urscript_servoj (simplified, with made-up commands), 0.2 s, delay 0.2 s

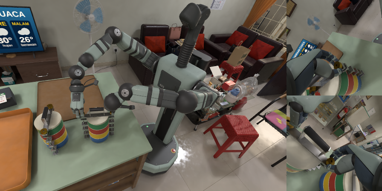R joints 131 26 31 79 12 -38 -67, 603 -160 214, -1 0 -100, 59 81 -1, 18, tips 12 24 104, 20 55 105, 5 54 105, -9 34 51. L joints 115 3 70 67 45 -55 -117, 478 -82 214, 0 0 -100, 43 90 0, 18, tips 13 -24 104, 20 -55 105, 5 -55 105, -8 -34 50. Torso joints 680. Base. Camera 775 330 810, -59 -45 -67, -71 69 15
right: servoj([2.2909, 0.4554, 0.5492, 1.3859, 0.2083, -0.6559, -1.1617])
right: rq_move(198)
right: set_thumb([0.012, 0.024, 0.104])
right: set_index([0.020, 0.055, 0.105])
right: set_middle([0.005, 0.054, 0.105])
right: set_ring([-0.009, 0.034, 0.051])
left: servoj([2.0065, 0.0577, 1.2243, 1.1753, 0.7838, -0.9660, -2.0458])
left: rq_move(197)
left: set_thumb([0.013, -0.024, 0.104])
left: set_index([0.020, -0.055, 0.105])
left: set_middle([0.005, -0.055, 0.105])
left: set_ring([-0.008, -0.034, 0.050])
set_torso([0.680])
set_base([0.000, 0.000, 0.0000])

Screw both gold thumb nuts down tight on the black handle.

right: servoj([2.3681, 0.4415, 0.5936, 1.5683, 0.4164, -0.3160, -0.7893])
right: rq_move(242)
right: set_thumb([0.014, 0.029, 0.103])
right: set_index([0.020, 0.053, 0.104])
right: set_middle([0.005, 0.052, 0.104])
right: set_ring([-0.009, 0.035, 0.048])
left: servoj([2.0530, -0.1854, 0.8974, 0.8813, 0.5797, -1.4569, -2.3535])
left: rq_move(242)
left: set_thumb([0.012, -0.032, 0.102])
left: set_index([0.019, -0.051, 0.104])
left: set_middle([0.006, -0.052, 0.104])
left: set_ring([-0.009, -0.035, 0.047])
set_base([0.000, 0.000, 0.0004])
